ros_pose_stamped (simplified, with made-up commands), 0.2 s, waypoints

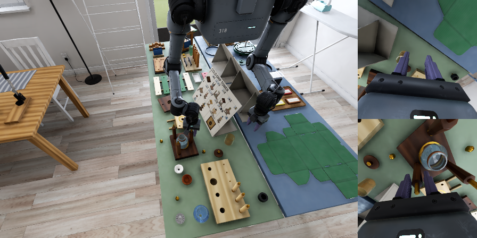R 268 -243 133, -1 0 -100, -36 -93 0, 34. L 326 104 192, 0 0 -100, 92 40 0, 42. Base. Camera 812 -385 974, -62 8 -78, 17 98 -3
right_pose: {position: {x: 0.2678, y: -0.2428, z: 0.1328}, orientation: {x: 0.983, y: -0.183, z: -0.003, w: 0.000}}
right_gripper: {position: 0.0340}
left_pose: {position: {x: 0.3256, y: 0.1035, z: 0.1923}, orientation: {x: 0.547, y: 0.837, z: 0.001, w: 0.002}}
left_gripper: {position: 0.0422}
base: {forward: 0.0000, left: 0.0000, turn_left: 0.000}

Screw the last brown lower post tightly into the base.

right_pose: {position: {x: 0.2681, y: -0.2430, z: 0.1334}, orientation: {x: 0.996, y: -0.085, z: -0.002, w: -0.004}}
left_pose: {position: {x: 0.3257, y: 0.1037, z: 0.1923}, orientation: {x: 0.547, y: 0.837, z: 0.001, w: 0.002}}
base: {forward: 0.0000, left: -0.0001, turn_left: 0.000}
